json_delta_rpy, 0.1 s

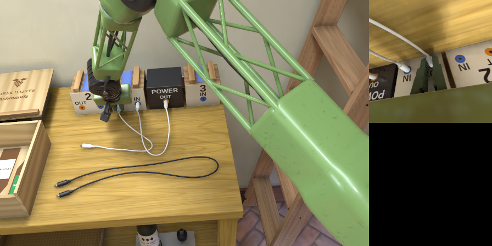R 1041 -72 877, 36 -29 -89, 63 77 0, 11. Base. Camera 141 390 1697, 57 -47 -68, -67 -74 -5

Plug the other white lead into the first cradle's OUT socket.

{"arm": {"position": {"x": 0.4, "y": -0.4, "z": -0.1}, "rotation": {"roll": 0.1, "pitch": 0.0, "yaw": -0.2}, "grip": 0.24}}
